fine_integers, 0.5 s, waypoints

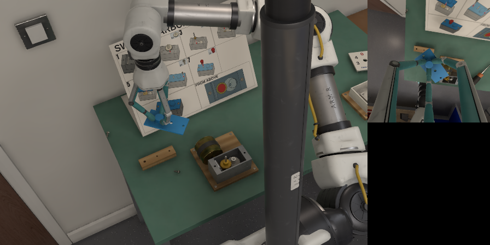R 530 27 193, 0 0 -100, -37 -93 0, 18, tips 0 -14 198, 14 8 199, -13 8 199. Base. Camera -141 218 1055, 57 -22 -79, -44 -89 -7
53038,2657,19322,-30855,5838,-42,1809,0,-1427,19807,1422,829,19860,-1333,812,19878,0,0,0

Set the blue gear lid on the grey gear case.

48311,-2920,20323,-25399,18519,-16,310,0,-16,19334,-676,-350,19048,564,-320,19091,-2,-5,-3
